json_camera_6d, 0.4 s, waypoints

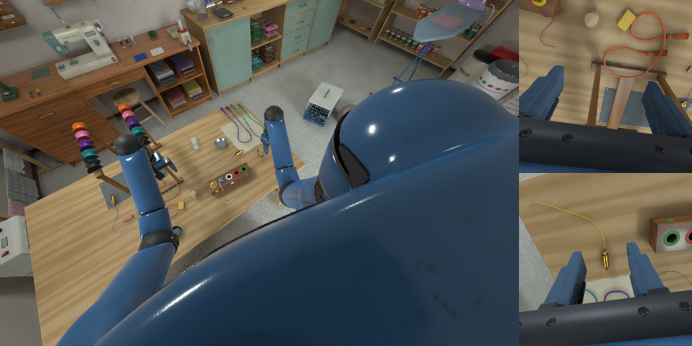R 58 -123 885, 0 47 88, -82 51 -27, 50. L -414 8 742, -5 41 91, -81 52 -27, 94. Camera 937, 0 -47 -88
{"right": {"position": [0.058, -0.123, 0.885], "rotation": [0.579, 0.718, -0.387, -0.816, 0.512, -0.270], "gripper": 0.050}, "left": {"position": [-0.414, 0.008, 0.742], "rotation": [0.584, 0.751, -0.307, -0.810, 0.519, -0.272], "gripper": 0.094}}

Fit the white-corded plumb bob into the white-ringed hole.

{"right": {"position": [-0.045, -0.071, 0.895], "rotation": [0.561, 0.731, -0.389, -0.828, 0.493, -0.268], "gripper": 0.033}, "left": {"position": [-0.444, 0.104, 0.687], "rotation": [0.564, 0.814, -0.138, -0.811, 0.515, -0.276], "gripper": 0.094}}
